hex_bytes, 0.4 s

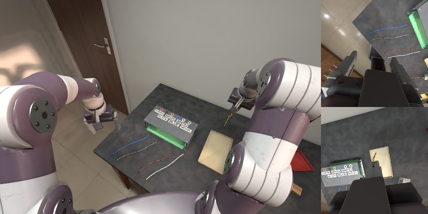R 350 523 469, 11 96 27, 85 5 -53, 3. L -234 535 367, 0 100 0, 99 0 16, 94. Base. Camera 1635, 0 74 68, 100 0 0

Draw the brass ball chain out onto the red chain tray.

8EBCBB82974A83E7E5FFE800800800800800800000800800800
